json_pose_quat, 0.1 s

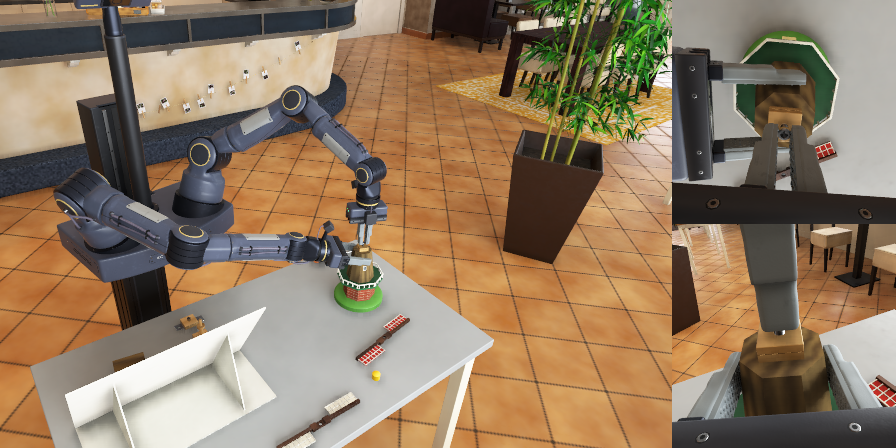R 585 361 161, 53 81 -26, 84 -55 0, 62. L 584 357 218, 0 -1 -100, 55 84 -1, 9. Base. Camera 1297 -647 1018, -54 66 -52, 75 66 5
{"right": {"position": [0.585, 0.361, 0.161], "rotation": [0.289, -0.698, -0.379, -0.534], "gripper": 0.062}, "left": {"position": [0.584, 0.357, 0.218], "rotation": [0.002, 0.286, 0.958, -0.004], "gripper": 0.009}, "base": [0.000, 0.000, 0.000]}

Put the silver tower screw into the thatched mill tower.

{"right": {"rotation": [0.290, -0.698, -0.379, -0.535], "gripper": 0.052}, "left": {"position": [0.584, 0.356, 0.218], "rotation": [0.001, 0.150, 0.989, 0.000], "gripper": 0.000}}
